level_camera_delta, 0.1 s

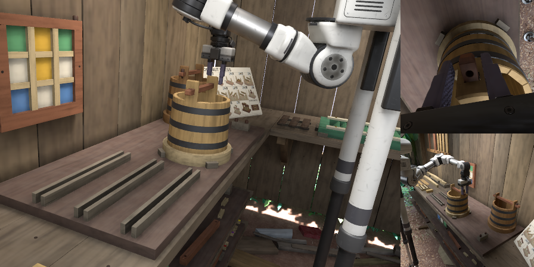R 69 154 1203, -2 100 -1, 93 1 -36, 34. Base. Camera 430, 3 29 96, 100 -10 0

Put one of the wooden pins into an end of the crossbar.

R508488515500500500497 B500500500
